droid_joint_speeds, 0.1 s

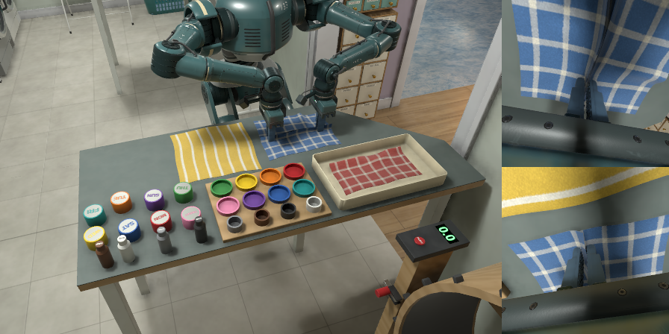R joints 102 38 -113 116 -88 72 -3, 390 -133 13, 0 -1 -100, -98 19 0, 7. L joints 84 22 -92 101 84 -87 -23, 421 38 13, 0 0 -100, -98 20 0, 5. Torso joints 292. Base. Camera 1304 -638 822, -67 32 -67, 44 90 -2

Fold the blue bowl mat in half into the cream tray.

[0.05, 0.01, 0.04, 0.02, 0.05, 0.05, 0.00, 0.89, 0.00, 0.00, 0.00, 0.01, 0.00, 0.00, 0.00, 0.94, 0.000, 0.000, 0.000, 0.00]
